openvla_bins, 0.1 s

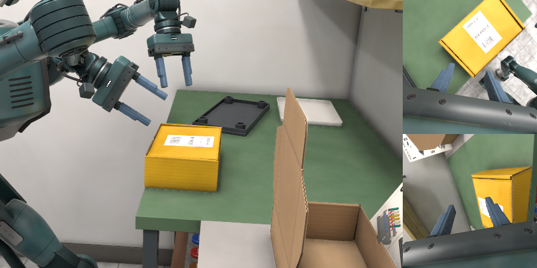R -105 -57 1155, 84 54 12, -54 78 30, 60. L -64 -133 1354, 16 99 -5, -86 11 -50, 60. Base. Camera 1293, 5 -95 -32

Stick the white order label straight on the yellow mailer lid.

done
